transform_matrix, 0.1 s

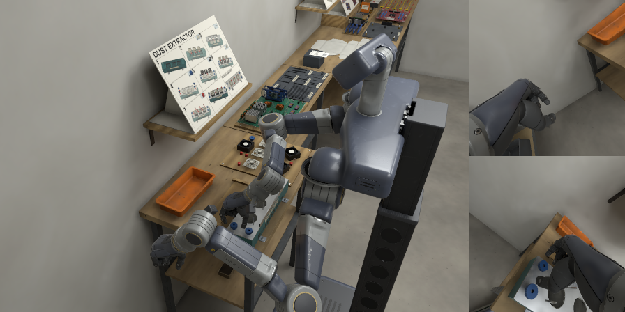R 364 184 77, 0 1 -100, 100 10 0, 32, tips 14 14 124, 15 78 125, 6 43 73, -10 40 65, -21 39 58. L 417 464 154, -1 0 -100, -100 1 1, 11, tips 15 -29 125, 15 -65 126, 7 -44 74, -10 -40 66, -21 -39 60. Base. Camera -69 1030 1064, 36 -72 -59, -90 -45 -1
right matrix: -0.099 0.995 0.001 0.364 0.995 0.099 0.011 0.184 0.011 0.002 -1.000 0.077; gripper: 0.032; thumb: 0.014 0.014 0.124; index: 0.015 0.078 0.125; middle: 0.006 0.043 0.073; ring: -0.010 0.040 0.065; little: -0.021 0.039 0.058
left matrix: -0.008 -1.000 -0.005 0.417 -1.000 0.008 0.004 0.464 -0.004 0.005 -1.000 0.154; gripper: 0.011; thumb: 0.015 -0.029 0.125; index: 0.015 -0.065 0.126; middle: 0.007 -0.044 0.074; ring: -0.010 -0.040 0.066; little: -0.021 -0.039 0.060
base: 0.000 0.000 0.000

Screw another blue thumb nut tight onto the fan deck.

right matrix: -0.112 0.994 -0.001 0.365 0.994 0.112 0.010 0.184 0.010 0.000 -1.000 0.089; gripper: 0.035; thumb: 0.014 0.013 0.124; index: 0.016 0.078 0.125; middle: 0.006 0.043 0.075; ring: -0.010 0.040 0.066; little: -0.021 0.039 0.059
left matrix: -0.009 -1.000 -0.007 0.419 -1.000 0.009 0.004 0.465 -0.004 0.007 -1.000 0.153; gripper: 0.010; thumb: 0.016 -0.029 0.124
